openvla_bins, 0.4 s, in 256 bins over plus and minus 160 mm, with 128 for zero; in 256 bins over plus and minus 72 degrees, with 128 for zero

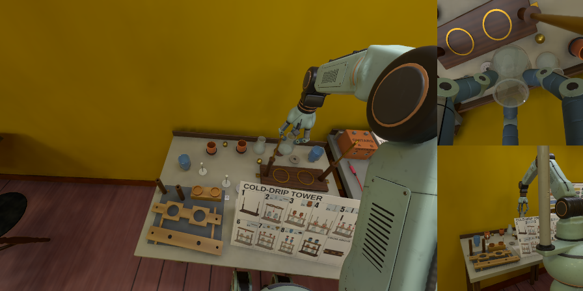R 289 -32 711, -1 61 79, -53 -68 51, 33, tips 0 -24 146, 22 12 146, -21 13 146. Base. Head 6 52. Camera 1516, 0 -62 -79

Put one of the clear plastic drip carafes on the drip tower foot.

182 178 143 128 128 128 33 128 128 128 128 128 128 128 128 128 128 128 128 128 128
